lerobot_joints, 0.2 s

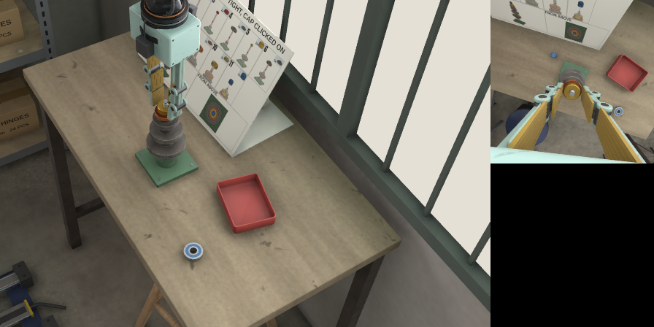R joints 18 41 90 0 49 150, 833 -260 211, 0 0 -100, 21 -98 0, 44. Torso joints 161. Camera 309 -1225 1379, 39 49 -78, 84 -54 7
{"j1.pos": 17.9, "j2.pos": 41.4, "j3.pos": 90.2, "j4.pos": 0.0, "j5.pos": 48.6, "j6.pos": 150.2, "grip.pos": 25, "t1.pos": 161.2}

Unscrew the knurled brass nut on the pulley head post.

{"j1.pos": 17.9, "j2.pos": 41.4, "j3.pos": 90.2, "j4.pos": 0.0, "j5.pos": 48.6, "j6.pos": 166.1, "grip.pos": 25, "t1.pos": 161.2}
